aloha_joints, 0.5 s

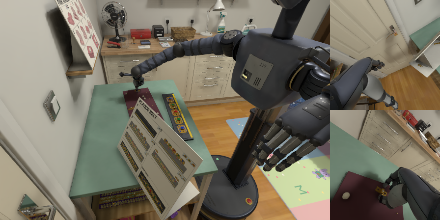R joints 56 58 -79 54 49 -78 115, 492 -642 25, 0 0 -100, -31 -95 0, 12, tips 15 28 124, 15 66 125, 6 43 74, -10 40 66, -21 39 59. L joints 84 86 -46 129 88 -93 42, 401 345 426, 0 0 -100, -100 0 0, 96, tips 15 12 123, 21 -106 124, 4 -106 125, -13 -107 122, -28 -104 102. Torso joints 774. Base. Camera 729 474 718, -31 -72 -62, -93 37 3
[1.467, 1.494, -0.801, 2.252, 1.543, -1.620, 0.736, 1.00, 0.015, 0.012, 0.123, 0.021, -0.106, 0.124, 0.004, -0.106, 0.125, -0.013, -0.107, 0.122, -0.028, -0.104, 0.102, 0.982, 1.009, -1.375, 0.939, 0.860, -1.362, 2.007, 0.12, 0.015, 0.028, 0.124, 0.015, 0.066, 0.125, 0.006, 0.043, 0.074, -0.010, 0.040, 0.066, -0.021, 0.039, 0.059, 0.774, 0.000, 0.000, 0.000]

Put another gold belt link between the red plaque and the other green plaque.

[1.467, 1.493, -0.801, 2.252, 1.543, -1.621, 0.736, 1.00, 0.015, 0.012, 0.123, 0.021, -0.106, 0.124, 0.004, -0.106, 0.125, -0.013, -0.107, 0.122, -0.028, -0.104, 0.102, 0.982, 1.009, -1.375, 0.939, 0.859, -1.362, 2.007, 0.00, 0.015, 0.037, 0.124, 0.015, 0.059, 0.125, 0.007, 0.044, 0.075, -0.010, 0.040, 0.065, -0.021, 0.039, 0.059, 0.773, 0.000, 0.000, 0.000]
